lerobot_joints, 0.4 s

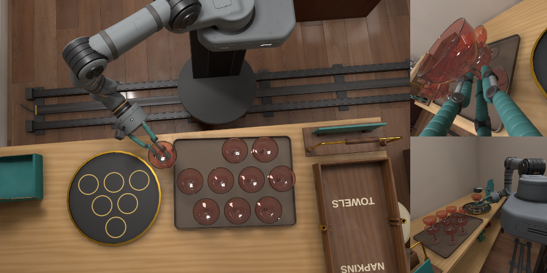R joints 81 -22 76 108 60 84 -28, 463 -241 995, 74 59 -33, 62 -79 -1, 17. Torso joints 912. Base. Camera 617 -128 2253, -17 2 -99, 8 100 1
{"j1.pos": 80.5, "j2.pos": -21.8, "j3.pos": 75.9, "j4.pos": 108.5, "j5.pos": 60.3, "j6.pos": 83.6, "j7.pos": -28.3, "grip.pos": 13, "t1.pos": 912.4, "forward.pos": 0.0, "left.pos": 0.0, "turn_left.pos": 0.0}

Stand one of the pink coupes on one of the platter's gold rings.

{"j1.pos": 74.8, "j2.pos": -17.5, "j3.pos": 79.2, "j4.pos": 99.4, "j5.pos": 74.3, "j6.pos": 84.1, "j7.pos": -23.0, "grip.pos": 0, "t1.pos": 912.4, "forward.pos": 0.0, "left.pos": 0.1, "turn_left.pos": 0.0}
